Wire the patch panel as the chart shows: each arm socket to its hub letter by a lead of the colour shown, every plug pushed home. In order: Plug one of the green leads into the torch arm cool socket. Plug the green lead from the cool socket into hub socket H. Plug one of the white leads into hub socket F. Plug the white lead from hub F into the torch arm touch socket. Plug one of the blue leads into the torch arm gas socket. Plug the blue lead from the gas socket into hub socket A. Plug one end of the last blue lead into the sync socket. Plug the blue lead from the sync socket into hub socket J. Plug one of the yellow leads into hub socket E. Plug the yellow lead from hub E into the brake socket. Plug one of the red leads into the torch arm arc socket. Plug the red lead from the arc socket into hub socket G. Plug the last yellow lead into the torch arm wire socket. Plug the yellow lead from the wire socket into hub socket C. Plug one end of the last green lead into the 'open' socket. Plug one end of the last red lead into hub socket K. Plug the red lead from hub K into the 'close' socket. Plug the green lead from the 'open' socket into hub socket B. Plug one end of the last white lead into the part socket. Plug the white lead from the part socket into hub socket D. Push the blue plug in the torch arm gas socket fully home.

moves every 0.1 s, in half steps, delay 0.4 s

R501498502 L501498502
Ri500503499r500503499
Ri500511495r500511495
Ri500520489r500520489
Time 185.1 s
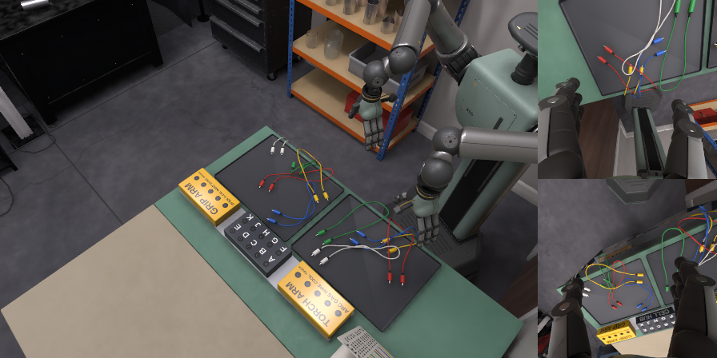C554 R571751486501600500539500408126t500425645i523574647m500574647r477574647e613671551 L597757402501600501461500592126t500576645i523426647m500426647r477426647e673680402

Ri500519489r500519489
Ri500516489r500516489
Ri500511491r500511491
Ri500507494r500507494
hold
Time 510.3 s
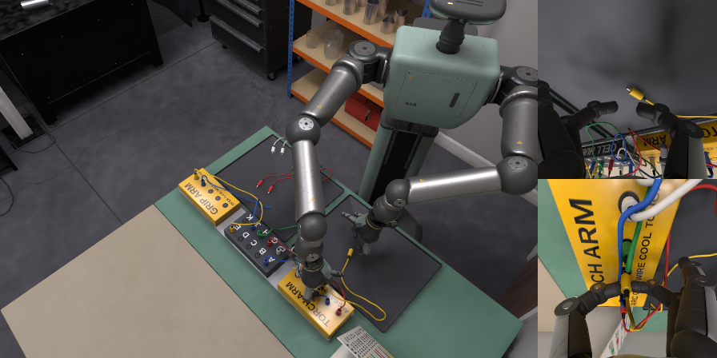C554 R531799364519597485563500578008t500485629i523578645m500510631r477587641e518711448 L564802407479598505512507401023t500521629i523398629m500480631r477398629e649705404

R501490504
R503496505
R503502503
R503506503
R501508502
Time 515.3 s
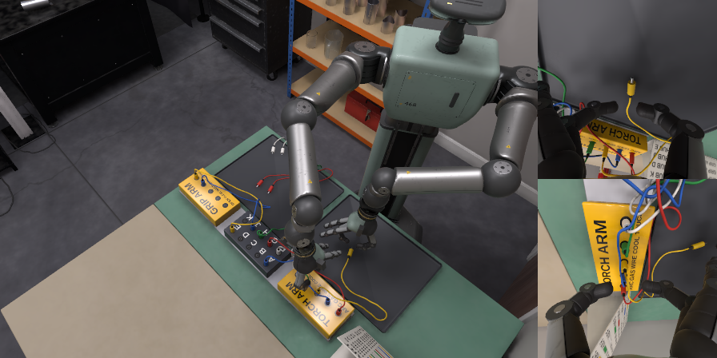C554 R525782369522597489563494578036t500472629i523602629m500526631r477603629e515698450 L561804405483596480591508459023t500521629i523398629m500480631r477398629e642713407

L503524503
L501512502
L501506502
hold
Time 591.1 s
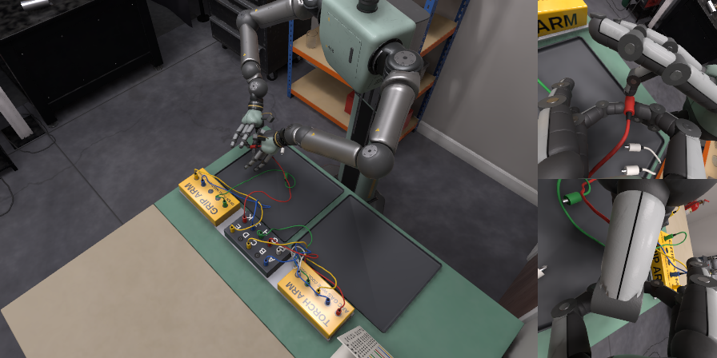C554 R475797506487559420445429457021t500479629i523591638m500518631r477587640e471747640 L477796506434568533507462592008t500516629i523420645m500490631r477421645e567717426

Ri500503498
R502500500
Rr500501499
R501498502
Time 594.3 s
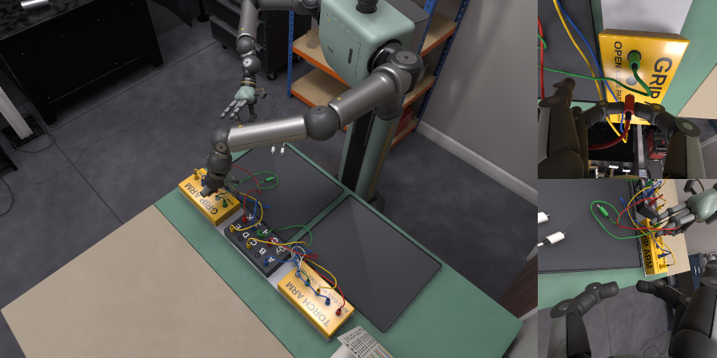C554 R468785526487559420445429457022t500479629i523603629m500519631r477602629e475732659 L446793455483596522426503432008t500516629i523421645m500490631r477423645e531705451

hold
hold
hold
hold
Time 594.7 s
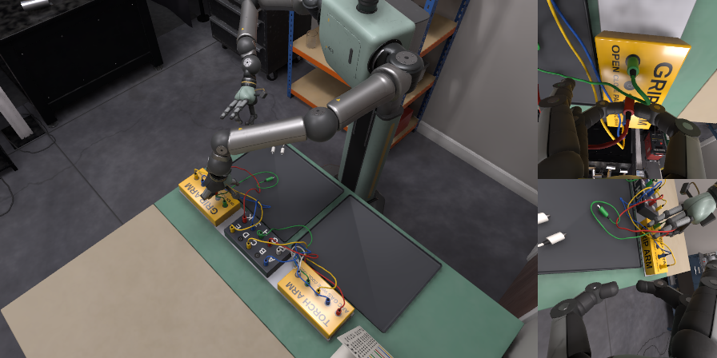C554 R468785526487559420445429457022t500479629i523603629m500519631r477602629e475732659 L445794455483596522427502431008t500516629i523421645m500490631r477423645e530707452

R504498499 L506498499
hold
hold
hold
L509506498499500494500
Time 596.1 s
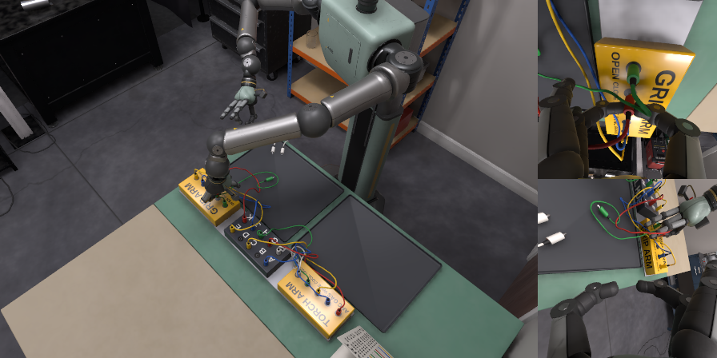C554 R468785526487559420445429457022t500479629i523603629m500519631r477602629e475732659 L446798454488597521427505431008t500516629i523421645m500490631r477423645e526709457

hold
R502498499 L506510499
L504516499
L504522499
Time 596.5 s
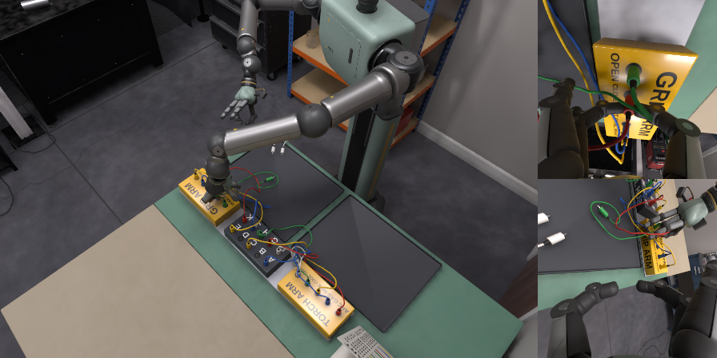C554 R468785526487559420445429457022t500479629i523603629m500519631r477602629e475732659 L446799454487597521427505431008t500516629i523421645m500490631r477423645e526709457

L506524499
L506524499
hold
L506506499
L506498499
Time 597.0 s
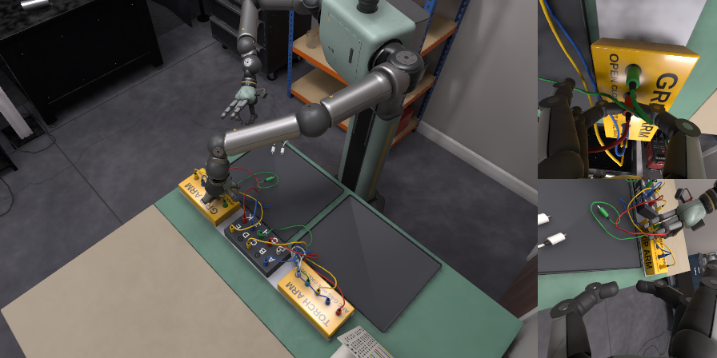C554 R468785526487559420445429457022t500479629i523603629m500519631r477602629e475732659 L446800454487597521427505431008t500516628i523421645m500490631r477423645e525711459

L506496499
hold
hold
hold
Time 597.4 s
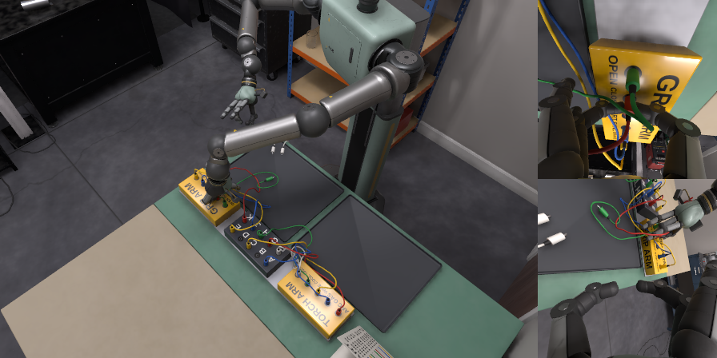C554 R468785526487559420445429457022t500479629i523603629m500519631r477602629e475732659 L446801454488597521427505431008t500516628i523421645m500490631r477423645e525711459

hold
hold
R516502475515494506500 Lt500483489i500498499m500526479r500497499
R531508450530486511500 Lt500494496i500489494m500511490r500488494
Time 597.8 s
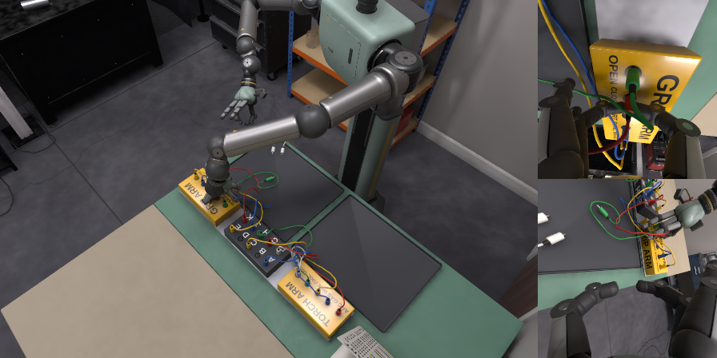C554 R468785526487559420445429457022t500479629i523603629m500519631r477602629e475732659 L446801454488597521427506431008t500516629i523421645m500490631r477423645e526711458

R538508427539478516500e429498349 Lt500506500i500486492m500491498r500482489
R545510416545474517500e431482309 Lt500512500i500482488m500484499r500481487
R548510413549470518500e445464283 Lt500513501i500486489m500482501r500486490
R549512415550468514500e472452281 L506498501t500509500i500492494m500489501
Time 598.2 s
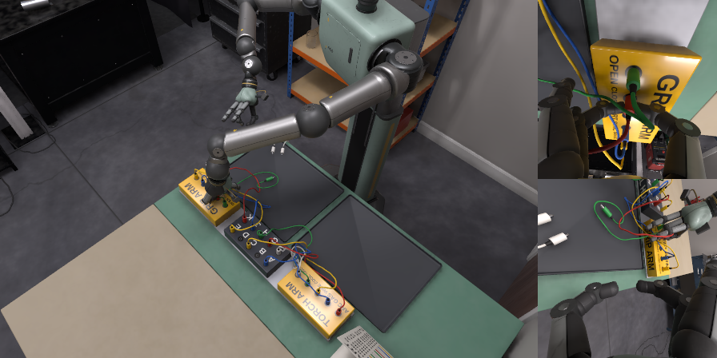C554 R471786521488566426450432447022t500479629i523603629m500519631r477602629e469733649 L446801454488597521427505431008t500516629i523418643m500490631r477419644e526711458

R549508417551466512500e495420289 L508490502t500503500i500496496m500496501r500496497
R551510418549464510500e522394296 L511482498
R549510417548464505500e553390305 L513466491498500501500m500501500
R547512423545466502500e581408324 L512450486493500502500
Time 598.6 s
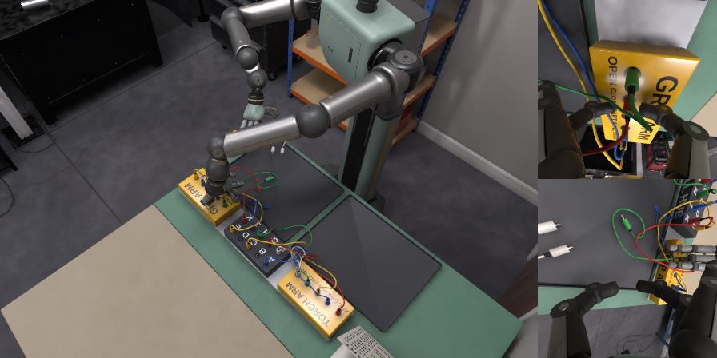C554 R480790503493587451472451417022t500479629i523602629m500519631r477602629e458727606 L446801454488597521427506431035t500527629i523401632m500474630r477399630e526710458

R537528441533472500500e581446367 L508438475485500505500
R523546462519482498500e564486414 L495430468477500509500
R512552482511490498500e544514447 L489434469475500508500
R506538491504494499500e524522469 L484436472475500508500
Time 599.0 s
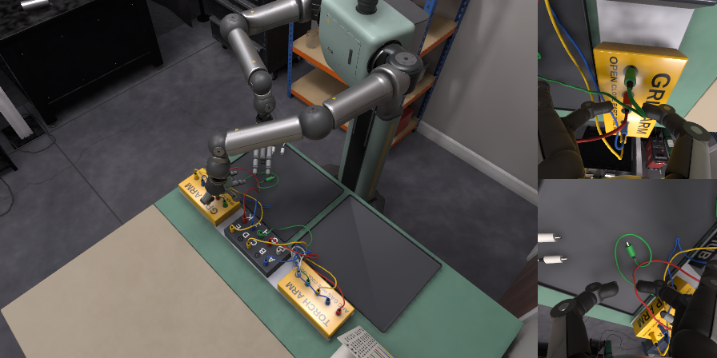C554 R490793485498599484499484401022t500479629i523602629m500519631r477602629e468705564 L447794451487597518427503431036t500528629i523398629m500474631r477397629e529706453

R502522499 L490460483484500506500
L499486496
R501500502500500500500 L504498501498500500500
hold
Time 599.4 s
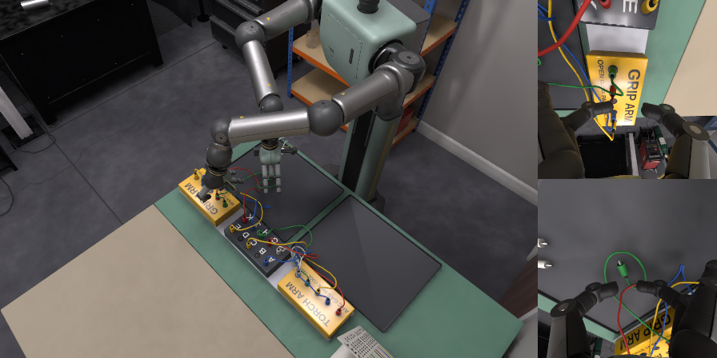C554 R494803479500600495509495401022t500479629i523602629m500519631r477602629e479704550 L445780443480598501428486432036t500528629i523398629m500474631r477397629e532696450

hold
hold
hold
R501498504 L502498507
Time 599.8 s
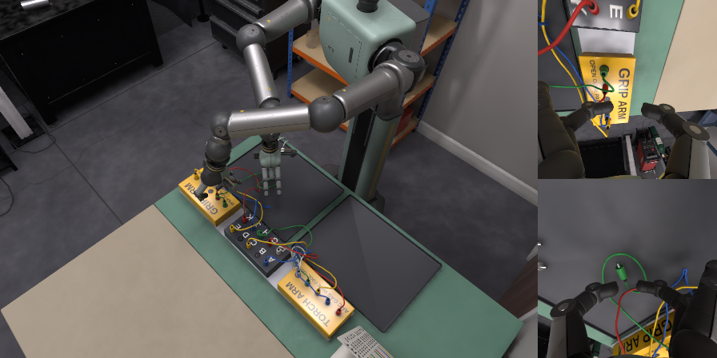C554 R494804479501600495509495401022t500479629i523602629m500519631r477602629e479705550 L445778442479598499428484433036t500528629i523398629m500474631r477397629e533695450

R501498506 L500498508
hold
hold
hold
R502506507500490500500
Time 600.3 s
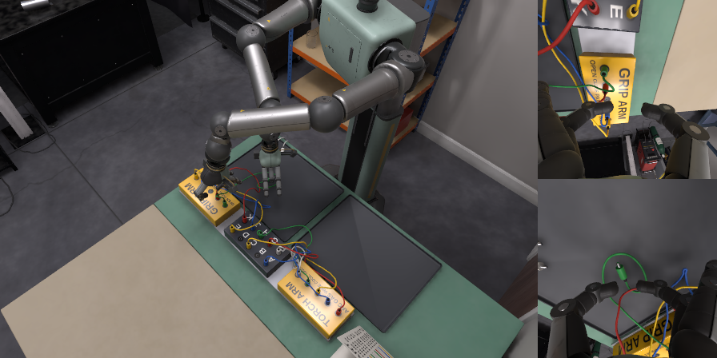C554 R494804479501600495509495401022t500479629i523602629m500519631r477602629e479705550 L444778442479598499428484433036t500528629i523398629m500474631r477397629e533695450

R504516509500480500500
R504524511500474500500
R503528513500470500500
R502534511500476500500
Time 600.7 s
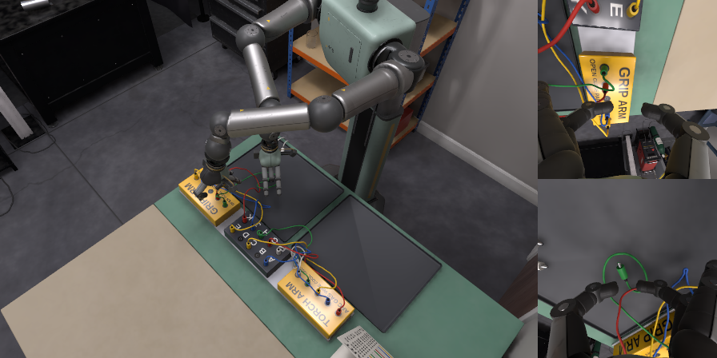C554 R494805480501600495512495401022t500479629i523602629m500519631r477602629e479705550 L444778442479598499428484433036t500528629i523398629m500474631r477397629e532695450

R502540509500486500500
R503536505498494500500
R501526504
R500512502500500502500
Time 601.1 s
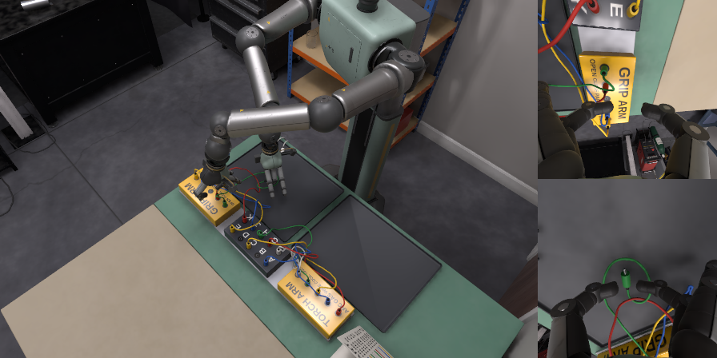C554 R494811482502600496531495405022t500479629i523602629m500519631r477602629e479708551 L444778442479598499428484433036t500528629i523398629m500474631r477397629e532695450

R500508502
Rt500499502
hold
hold
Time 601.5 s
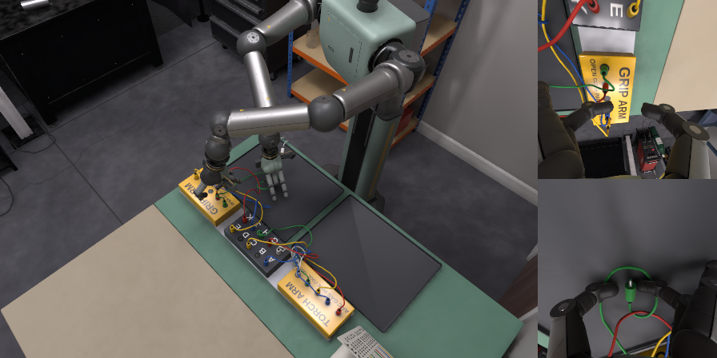C554 R494816482502600496534495406022t500480627i523602629m500519631r477602629e479711550 L444778443479598498428484433036t500528629i523398629m500474631r477397629e532695450

Rt500499503
hold
R500506502t500498503
R502500500m500501500
R500498498t500498504
R499498494
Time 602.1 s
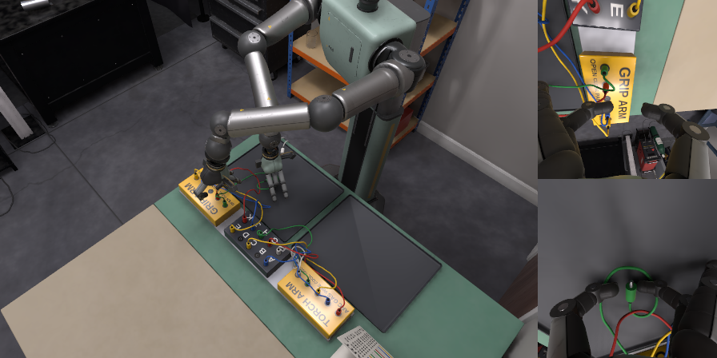C554 R494816482501600496534496406021t500480627i523602629m500519630r477602629e479711550 L444778442479598499428484433036t500528629i523398629m500474631r477397629e532695450

R498502491
R497508495m500499500 L503498503
R498512500
hold
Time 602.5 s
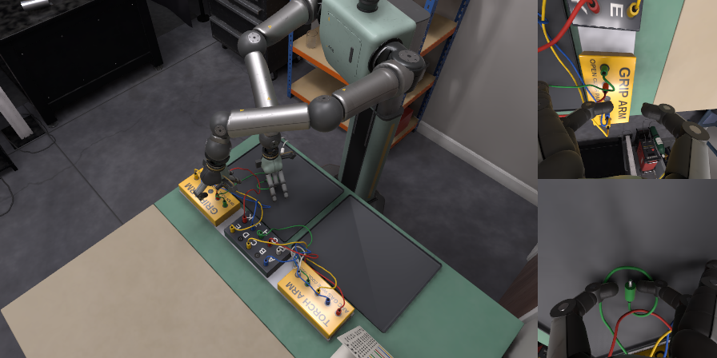C554 R494816482501600496534496406023t500479629i523602629m500520630r477602629e480711549 L444778442479598499428484433036t500528629i523398629m500474631r477397629e532695450

R500510500t500499502
hold
hold
hold
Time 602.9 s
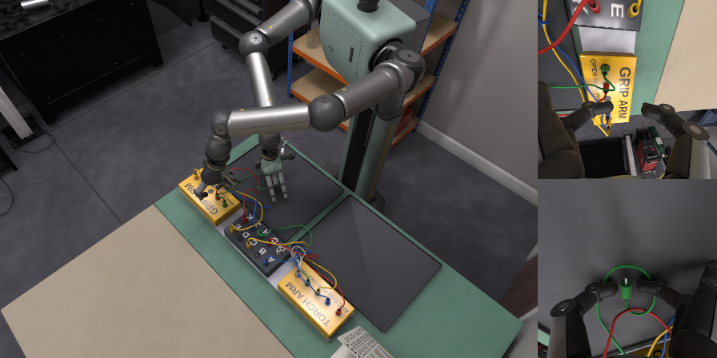C554 R494816481501600496534496406023t500479629i523602629m500519630r477602629e481711549 L445778443479598498428484433036t500528629i523398629m500474631r477397629e532695450

R502506500t500500502m500499500
R502504500t500504500m500496500
R502506500m500495500
R504508501t500504500m500495500
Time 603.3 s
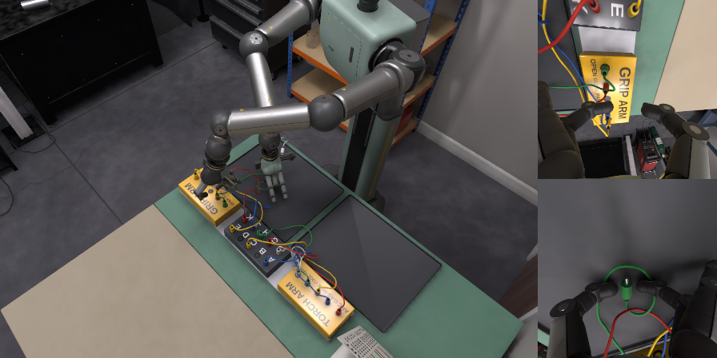C554 R494816481501600496534496406022t500479629i523602629m500519630r477602629e481711548 L445778443479598498428484433036t500528629i523398629m500474631r477397629e532695450

Rt500503501m500495500
R504508501t500503501m500495500
Rt500503501m500495500
R504506501t500499501m500499500
Rt500506498i500498501m500489494r500498502
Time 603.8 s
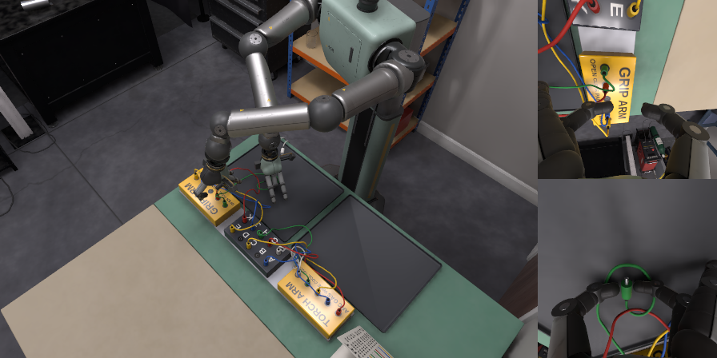C554 R494816481501600496534496406015t500481628i523602629m500514630r477602629e481712549 L444778443479598499428484433036t500528629i523398629m500474631r477397629e532695450

Rt500513494i500495504m500479486r500494505
Rt500518490i500494505m500473479
Ri500494505r500494505
Rt500517491i500494505r500494505
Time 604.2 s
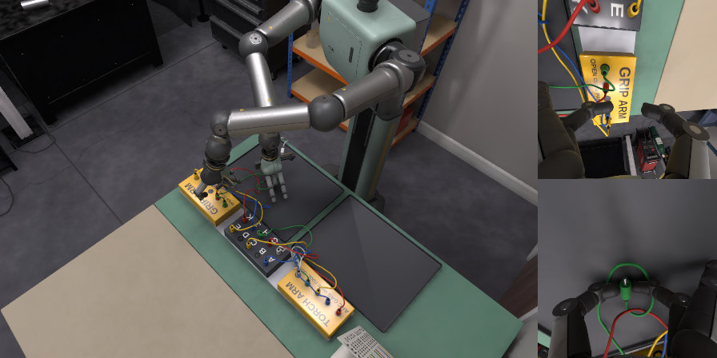C554 R494816481501600496534496406011t500482628i523602629m500511630r477602629e481712549 L444778442479598498428484433036t500528629i523398629m500474631r477397629e532695450

Ri500494505r500494505
Ri500493505r500493505
hold
hold
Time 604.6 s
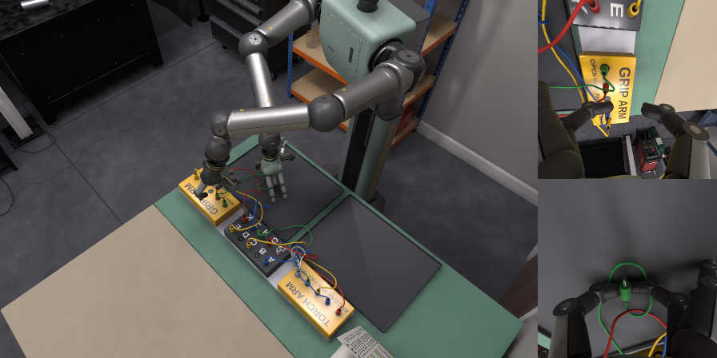C554 R494817481501600496534495406006t500485626i523597634m500508629r477597634e480712549 L444778442479598499428484433036t500528629i523398629m500474631r477397629e532695450

Rt500517491i500493505m500474480r500494504
hold
hold
Rm500473480r500493504
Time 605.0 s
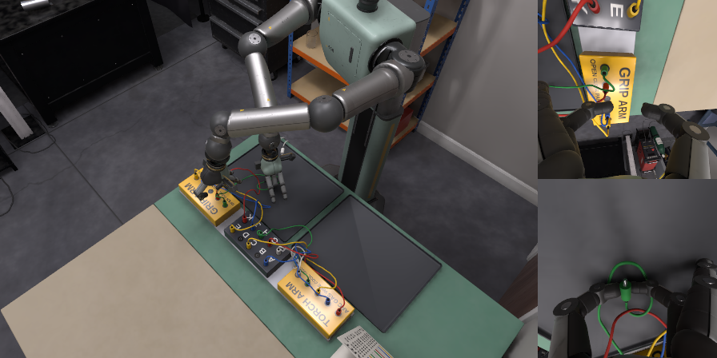C554 R494817480502600494534494406006t500485626i523595636m500509629r477594636e480712549 L444778442479598499428484433036t500528629i523398629m500474631r477397629e532695450

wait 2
R501502506
R502496507
R504482507m500472479r500493504
R510470511e500478498
R521462517t500517490m500472478r500493504e495470503
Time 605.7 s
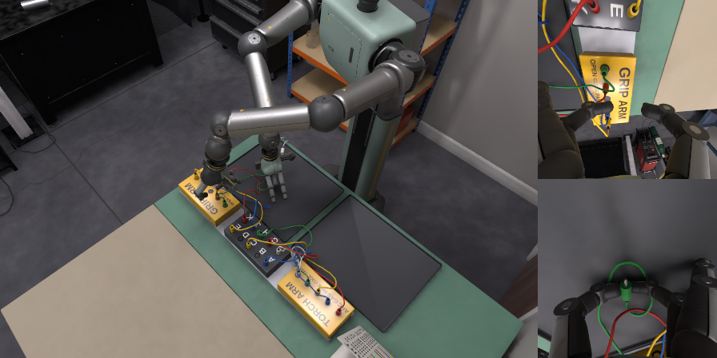C554 R494816480502600494534494406006t500485627i523594637m500509630r477592637e480712550 L444778442479598499428484433036t500528629i523398629m500474631r477397629e532695450

R531460526i500498501r500493504
R545464535
R555474544i500498501r500495502
R564482550i500497501
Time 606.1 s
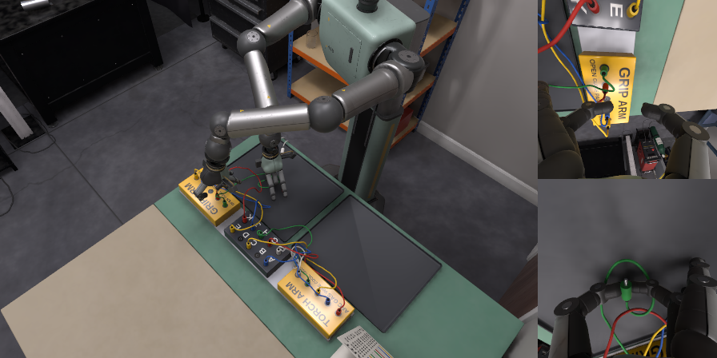C554 R495813481502600495534495406006t500485627i523589640m500509630r477586641e479709550 L444778442479598499428484433036t500528629i523398629m500474631r477397629e532695450

R566488551
R566492551i500497502
R563494548i500495502e498502501
R556496542e499500498
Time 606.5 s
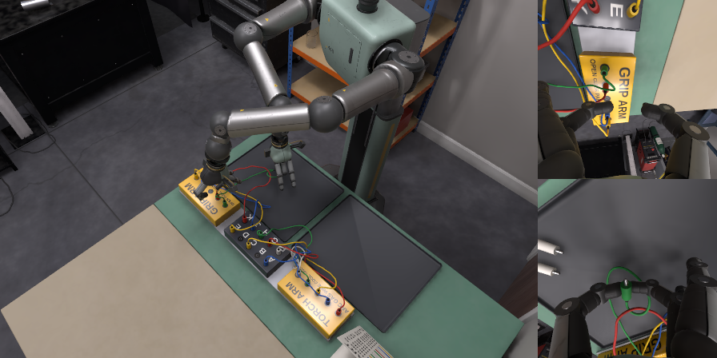C554 R506805489501600495534495406006t500486627i523586642m500509630r477578645e476705554 L444778442479598499428484433036t500528629i523398629m500474631r477397629e532695450

R547498536i500498501e501502494
R536498529i500498501
R525500523
R514500512
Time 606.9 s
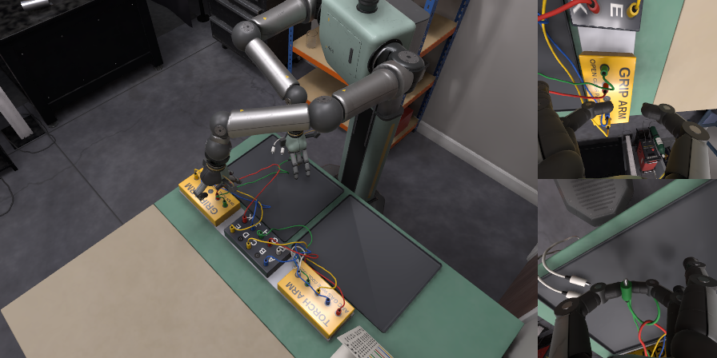C554 R520804499501600495534495406006t500486627i523580644m500509630r477577645e475705554 L444778442479598499428484433036t500528629i523398629m500474631r477397629e532695450

hold
R501498502
hold
hold
